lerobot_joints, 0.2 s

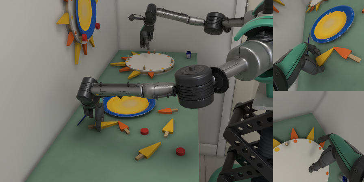R joints 84 21 -51 49 32 -92 64, 707 -261 81, -13 14 -98, 65 -74 -20, 96, tips 15 -13 123, 24 105 124, 6 106 125, -10 41 66, -21 39 60. L joints 88 68 -87 66 125 -64 -72, 562 424 15, 0 0 -100, -52 86 0, 40, tips 15 -20 125, 24 -76 126, 6 -75 126, -10 -41 66, -21 -39 59. Torso joints 190. Base. Camera 18 1131 603, 42 -78 -46, -89 -46 -3
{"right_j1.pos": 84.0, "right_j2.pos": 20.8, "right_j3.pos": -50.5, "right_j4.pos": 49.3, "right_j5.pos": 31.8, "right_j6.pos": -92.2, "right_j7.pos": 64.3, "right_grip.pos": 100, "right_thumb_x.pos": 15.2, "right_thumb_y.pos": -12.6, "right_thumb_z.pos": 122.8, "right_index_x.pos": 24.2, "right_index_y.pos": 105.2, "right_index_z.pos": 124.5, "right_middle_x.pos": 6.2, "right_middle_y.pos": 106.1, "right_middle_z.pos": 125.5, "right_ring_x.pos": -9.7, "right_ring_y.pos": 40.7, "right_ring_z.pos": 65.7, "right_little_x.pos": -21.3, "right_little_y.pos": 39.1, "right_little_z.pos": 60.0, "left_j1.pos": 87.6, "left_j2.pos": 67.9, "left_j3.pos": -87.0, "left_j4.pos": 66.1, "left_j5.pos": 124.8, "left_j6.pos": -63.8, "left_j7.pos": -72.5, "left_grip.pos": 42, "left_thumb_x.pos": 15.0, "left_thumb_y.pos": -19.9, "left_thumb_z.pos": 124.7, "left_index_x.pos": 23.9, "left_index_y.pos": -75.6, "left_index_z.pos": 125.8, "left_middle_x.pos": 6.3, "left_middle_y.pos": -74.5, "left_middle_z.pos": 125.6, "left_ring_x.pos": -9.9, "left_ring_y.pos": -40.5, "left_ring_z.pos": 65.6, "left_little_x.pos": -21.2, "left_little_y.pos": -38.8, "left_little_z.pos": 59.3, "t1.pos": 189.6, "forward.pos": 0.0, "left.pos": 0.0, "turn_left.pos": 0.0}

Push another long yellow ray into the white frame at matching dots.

{"right_j1.pos": 84.1, "right_j2.pos": 20.6, "right_j3.pos": -50.6, "right_j4.pos": 49.0, "right_j5.pos": 31.7, "right_j6.pos": -92.2, "right_j7.pos": 64.2, "right_grip.pos": 100, "right_thumb_x.pos": 15.3, "right_thumb_y.pos": -11.8, "right_thumb_z.pos": 123.0, "right_index_x.pos": 24.2, "right_index_y.pos": 105.4, "right_index_z.pos": 124.5, "right_middle_x.pos": 6.1, "right_middle_y.pos": 106.3, "right_middle_z.pos": 125.4, "right_ring_x.pos": -9.7, "right_ring_y.pos": 40.7, "right_ring_z.pos": 65.9, "right_little_x.pos": -21.1, "right_little_y.pos": 39.1, "right_little_z.pos": 60.1, "left_j1.pos": 87.4, "left_j2.pos": 67.6, "left_j3.pos": -87.1, "left_j4.pos": 65.7, "left_j5.pos": 124.7, "left_j6.pos": -63.8, "left_j7.pos": -72.5, "left_grip.pos": 19, "left_thumb_x.pos": 15.0, "left_thumb_y.pos": -31.9, "left_thumb_z.pos": 124.7, "left_index_x.pos": 23.8, "left_index_y.pos": -62.6, "left_index_z.pos": 125.8, "left_middle_x.pos": 6.3, "left_middle_y.pos": -61.5, "left_middle_z.pos": 125.6, "left_ring_x.pos": -10.0, "left_ring_y.pos": -40.6, "left_ring_z.pos": 65.8, "left_little_x.pos": -21.0, "left_little_y.pos": -39.5, "left_little_z.pos": 58.8, "t1.pos": 189.4, "forward.pos": 0.0, "left.pos": 0.0, "turn_left.pos": 0.0}
